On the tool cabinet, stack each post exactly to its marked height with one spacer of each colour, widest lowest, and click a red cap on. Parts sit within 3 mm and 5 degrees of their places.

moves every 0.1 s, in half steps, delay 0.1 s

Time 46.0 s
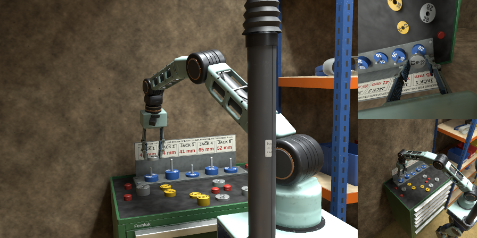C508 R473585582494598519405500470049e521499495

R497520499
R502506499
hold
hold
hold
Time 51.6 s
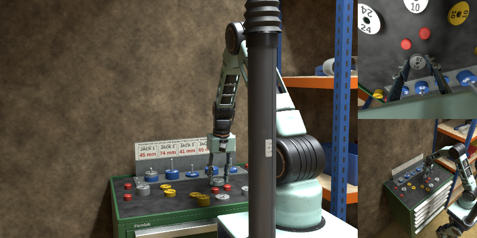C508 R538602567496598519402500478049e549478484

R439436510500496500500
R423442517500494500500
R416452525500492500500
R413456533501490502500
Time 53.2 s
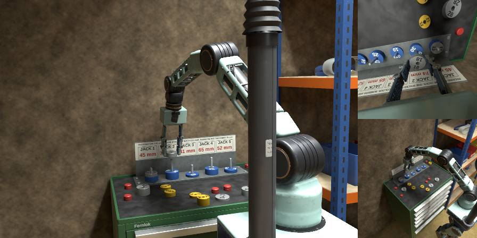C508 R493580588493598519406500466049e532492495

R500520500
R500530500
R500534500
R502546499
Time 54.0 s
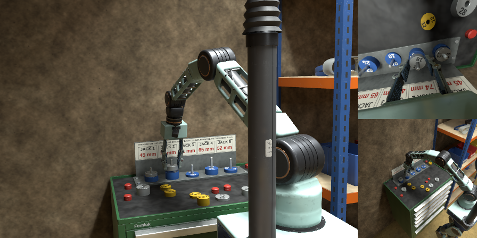C508 R493596588493598519406500466050e530496498

hold
hold
hold
hold
R507480492
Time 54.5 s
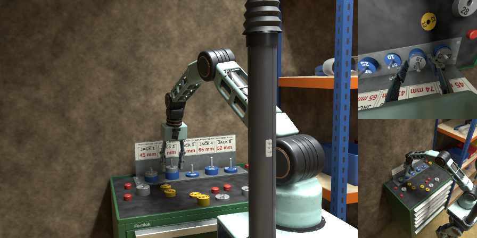C508 R493597588493598519406500466062e530496498

R516462483
R534466457
R551484434500498500500
R563500418e531438440
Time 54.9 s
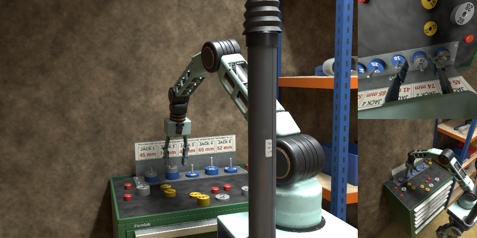C508 R500591579493598519406500465062e535486490

R566510417499498498500
R565516415499498498500
R565514418499498498500
R566514417497498499500
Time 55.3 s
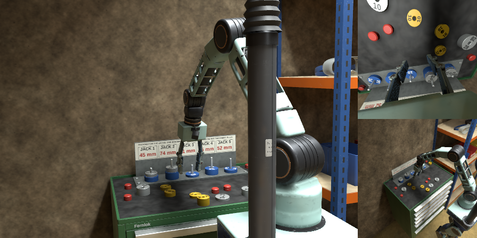C508 R514593561492598520407500464062e543475477

R565514415497498499500
R566516417
R566516417499498498500
R565516418
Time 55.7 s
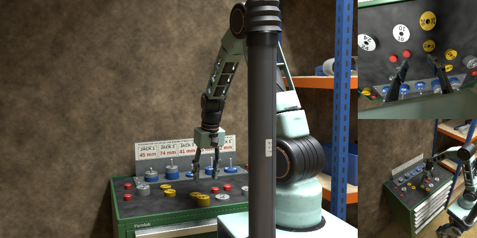C508 R530597540492598519407500462062e552469466

R556518427497498499500
R542522448
R523522472
R508516489499500498500
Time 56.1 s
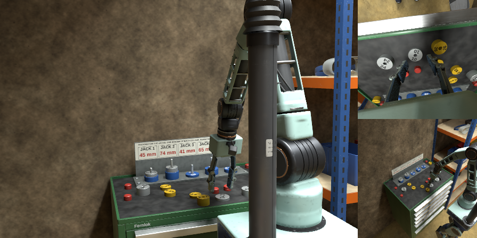C508 R537601530491598519408499462062e557466460

R501506497
hold
hold
R501514502
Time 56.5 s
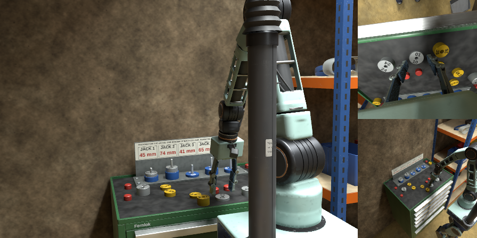C508 R538601530492598519408500462062e557466460

R503526501
R503526501
R501518502
R500510500
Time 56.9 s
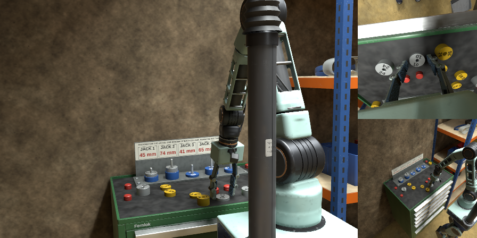C508 R538606530492598518408500462062e555468465

R500504500
hold
R500500500500500500476
R500500500
hold
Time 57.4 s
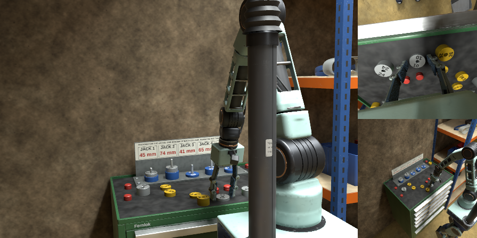C508 R538607530492598519408500462054e555468465

hold
hold
hold
hold
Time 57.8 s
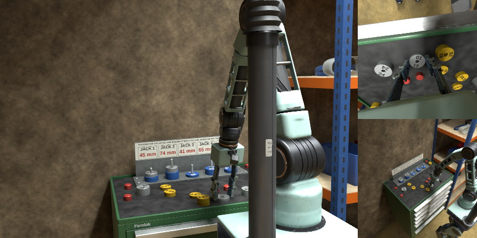C508 R538607530492598519408500462049e555468465

hold
R496480509
R490464524
R480458552500502500500
R473462576500504500500
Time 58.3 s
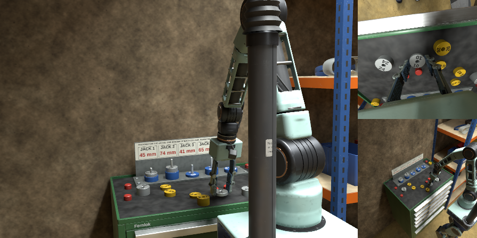C508 R536601536492598518407500462049e555468464

R466468589500504500500
R463472592500504500500
R463476592503506501500
R463476592503506501500
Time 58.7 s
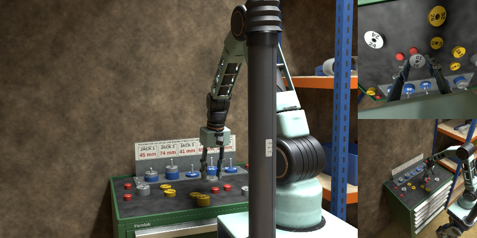C508 R529595556494598518406500466049e549472474

R465476591501506502500
R467476590501506502500
R465476591
R463476592503504501500
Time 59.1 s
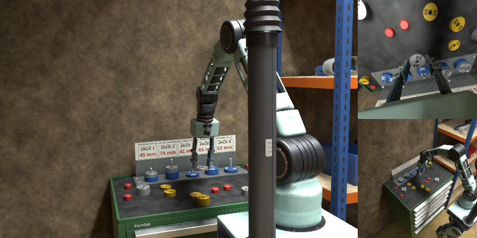C508 R521590575494598518405500469049e544480486

R466480589503504501500
R470488580503504501500
R480500556
R489512531
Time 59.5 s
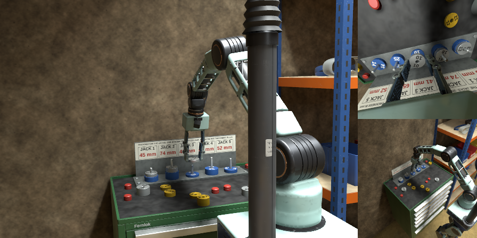C508 R515588592495598518404500472049e539490498

R496508514
R497502504
hold
hold
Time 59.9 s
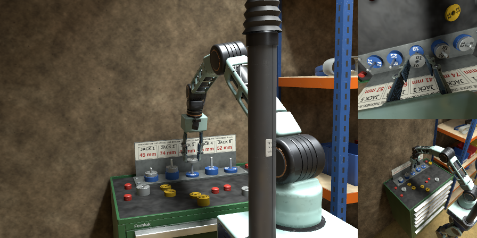C508 R515589593494598519404500472049e539492499

R500508500
R500518500e489508501
R500526500e488510504
R499528498e494508506
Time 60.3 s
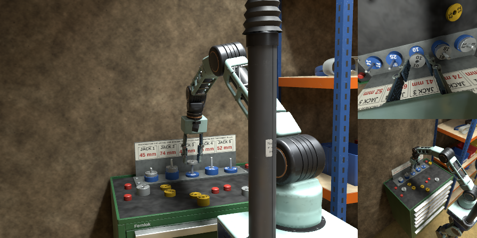C508 R514593593494598519404500472049e538493499

R500536500
R500544500
R500538500
R500524500500502500513
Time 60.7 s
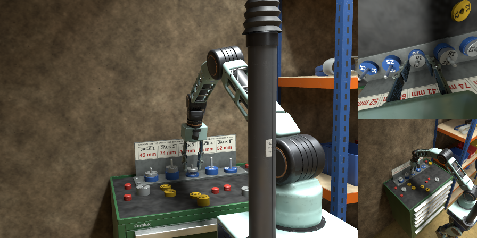C508 R515602593494598519404500472049e537496502

R500510500
R500504500500500500500
hold
hold
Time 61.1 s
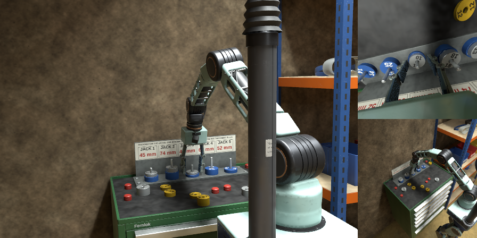C508 R514602593494598519404500472062e537496502

hold
R509482491
R522466477500502500500
R542466452500504500500
R559482432500506500500
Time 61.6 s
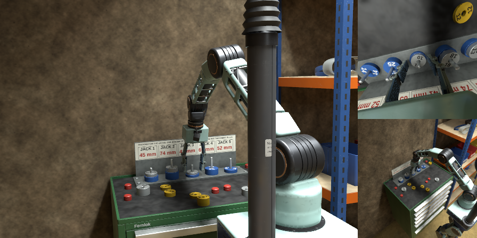C508 R519597588494598519404500473062e539490497

R568492425500508500500
R571496421499508498500
R569498422499508498500
R567498423497510499500
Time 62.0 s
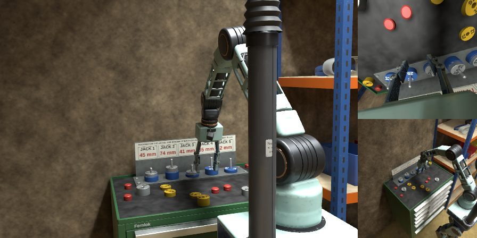C508 R532596573495598520402500478062e547478484

R569498422497510499500
R571498421497510499500
R571498421499510498500
R567498423499508498500
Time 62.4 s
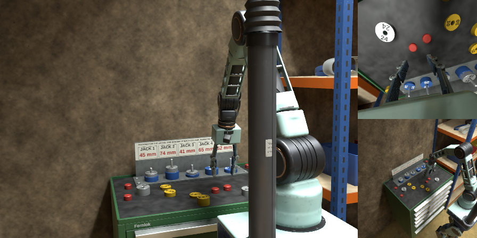C508 R549596554497598521401500487062e554470472

R565500426497506499500
R562504433497506499500
R544512451
R524516473500504500500
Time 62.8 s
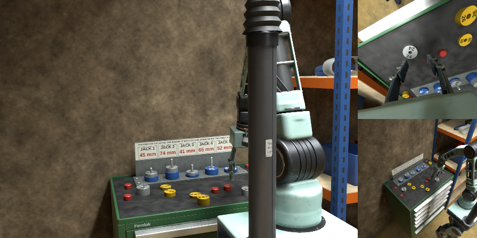C508 R561596540498598520400500491062e561467462

R509512488
R504504498499500498500
hold
hold
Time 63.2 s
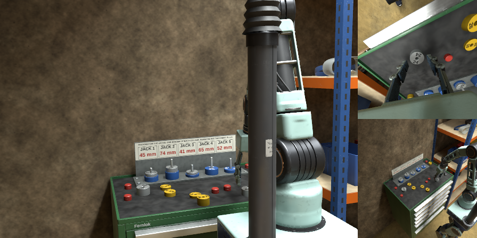C508 R563598538498598520400500491062e561467462

R498520501
R498540501
R499542503
R501530502
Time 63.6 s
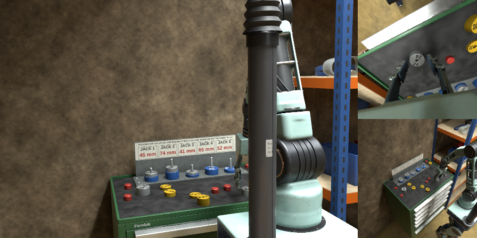C508 R562604538499598520400500491062e559468468

R501514497
hold
R500500500
R501500502500500500476
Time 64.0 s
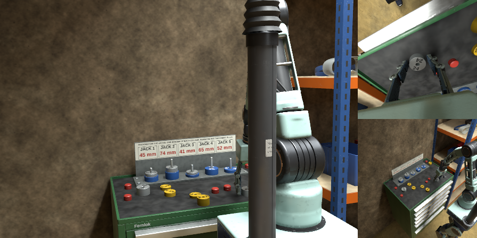C508 R562606538498598520400500491062e559469469

hold
hold
hold
hold
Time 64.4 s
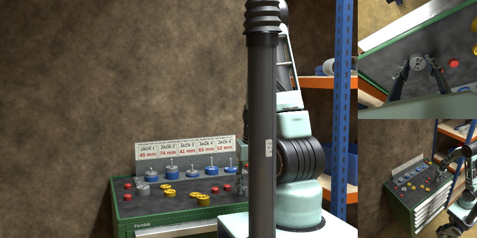C508 R563606538498598520400500491049e559469469

hold
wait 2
R496480509
R489462522
R476452549500498500500
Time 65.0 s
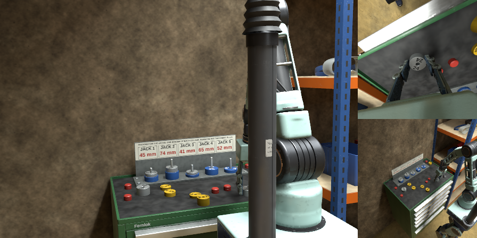C508 R562604540498598520400500491049e559468468

R465452571500496500500
R461458584500494500500
R461462587501494502500
R461466587503494501500
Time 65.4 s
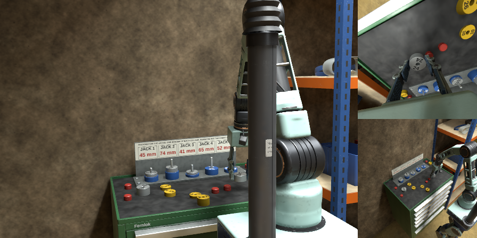C508 R554594557498598518401500488049e556471474

R461464587503494501500
R460466585503494501500
R461464589503494501500e476532549
R462466586503494501500e475536550
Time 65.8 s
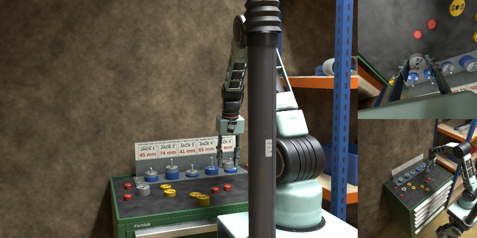C508 R547587574497598519401500484049e551477485

R461466587503494501500
R461470584503494501500
R467478577503496501500
R477494553503498501500
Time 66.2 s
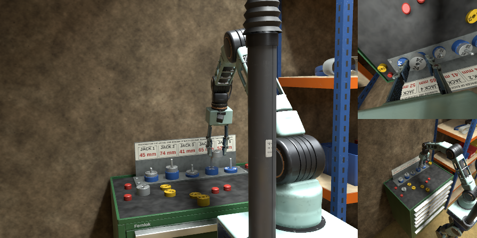C508 R539581592496598518402500479049e547487497

R487508530503498501500
R495508512
hold
hold
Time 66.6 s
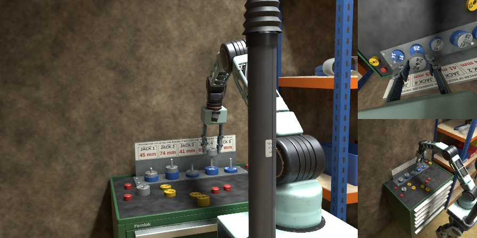C508 R536583598496598519402500478049e546490500

hold
hold
hold
R498506501
R498518501
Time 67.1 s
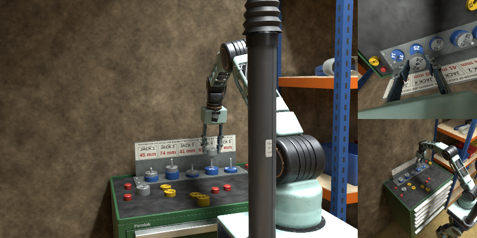C508 R536584598496598519402500478049e546491500

R498526501
R500530500
R500540500
R498552501
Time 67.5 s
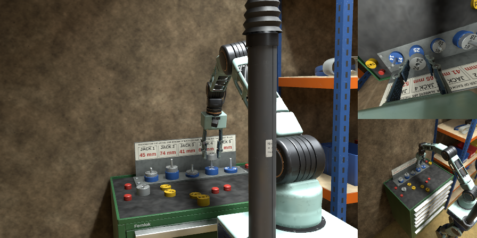C508 R536591598496598519402500478049e546493502

R498544501
R498530501500500500513
R500512500
hold
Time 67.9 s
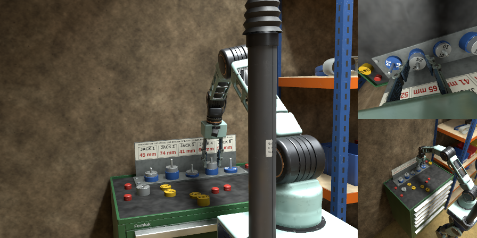C508 R536598599496598520402500478057e545495504

R502502499
hold
hold
hold
R500474500
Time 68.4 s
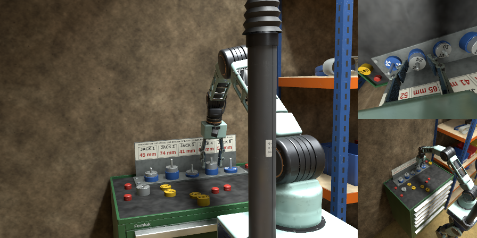C508 R536598599496598519402500478062e545495504

R499446498
R495428496
R485428490500498500500
R460446472500496500500
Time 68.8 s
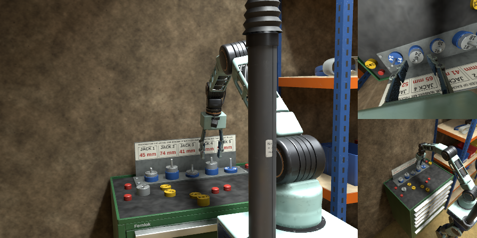C508 R534585598496598520402500478062e546490500

R433468452500494500500
R417492438500490500500
R411506436500488500500
R411516436498488501500
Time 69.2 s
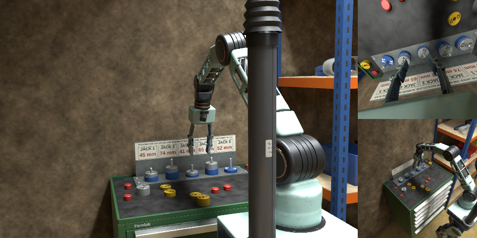C508 R518581586494598520404500472062e541484491

R411520436497486499500
R411522436500486500500
R410524435500486500500
R416522436500486500500
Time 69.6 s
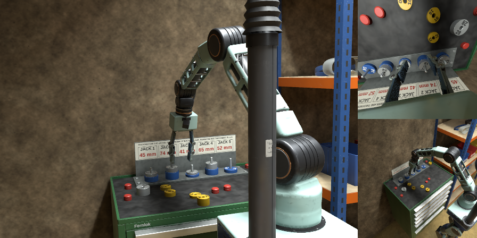C508 R496586571493598519408500461062e535482484

R414522437498488501500
R413522435498488501500
R415522439500488500500e463506477
R418524440500490500500e461508478
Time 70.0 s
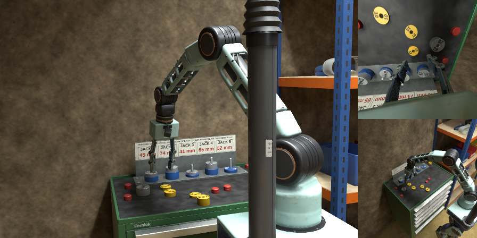C508 R477591557491598518412500453062e528483479

R424526443500492500500e464510483
R444528460500494500500e473512492
R471526479498496501500e481510499
R488516491e491506500
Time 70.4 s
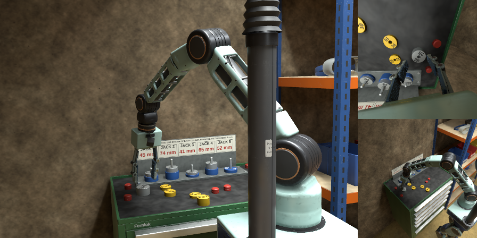C508 R467596550490598517414500449062e522485477

Re498502501
hold
R501498502
hold
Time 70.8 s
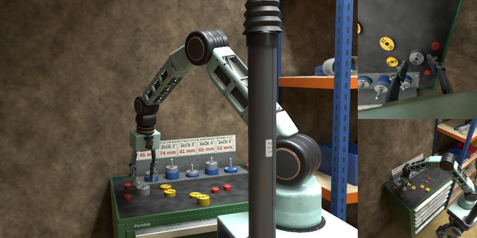C508 R467597550490598517414500449062e521485477

hold
R499522503
R500542504
R499546503
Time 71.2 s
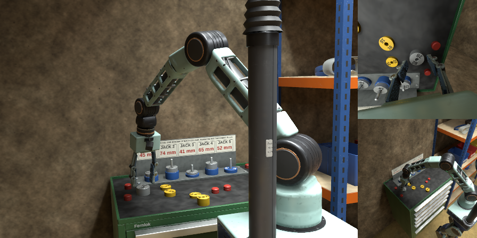C508 R467601550490598517414500449062e520487479

R498534501
R500518500
hold
hold
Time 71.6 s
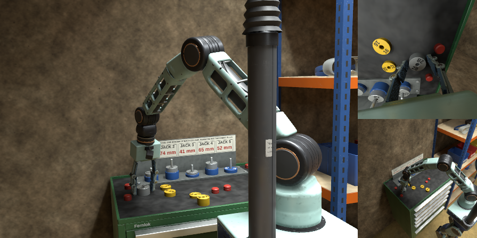C508 R467606550490598517414500449062e519489480

R501498497500500500476
hold
R500500500
hold
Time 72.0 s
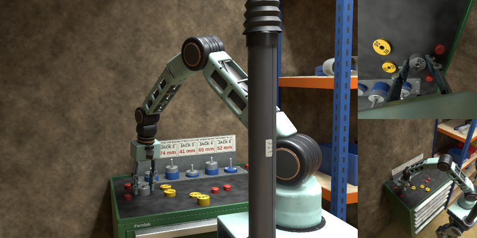C508 R467606550490598517414500449049e519489480

hold
hold
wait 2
R513482502
R530462504500502500500
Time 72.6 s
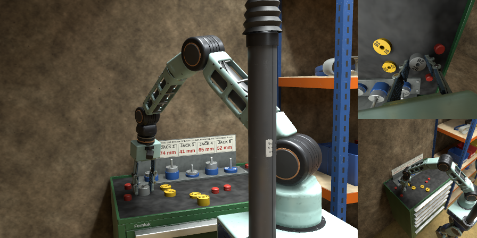C508 R468605550490598517414500449049e520488479

R561454512501504502500
R588460516501506502500
R601470523500508500500
R601474527501508497500
